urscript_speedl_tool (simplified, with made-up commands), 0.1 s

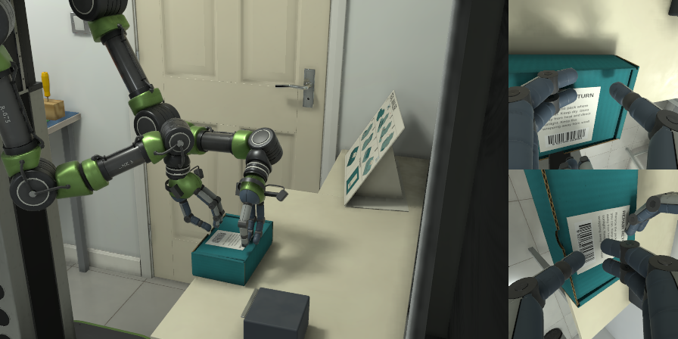R -101 680 1268, 58 79 -19, 74 -61 -28, 16, tips 0 -17 145, 12 16 146, -12 17 147. L -7 693 1214, -8 94 -33, -32 -34 -89, 33, tips 0 26 145, 12 -24 147, -12 -24 146. Base. Camera 1563, 0 39 92, 100 -1 0

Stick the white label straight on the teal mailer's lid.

right: speedl(in_tool([0.000, -0.085, -0.037, -0.12, -0.03, -0.03]), a=5)
right: rq_move(221)
right: set_thumb([0.000, 0.000, 0.000])
right: set_index([0.000, 0.000, 0.000])
right: set_middle([0.000, 0.000, 0.000])
left: speedl(in_tool([0.000, 0.000, 0.000, 0.00, 0.00, 0.00]), a=5)
left: rq_move(179)
left: set_thumb([0.000, 0.000, 0.000])
left: set_index([0.000, 0.000, 0.000])
left: set_middle([0.000, 0.000, 0.000])
set_base([0.000, 0.000, 0.00])
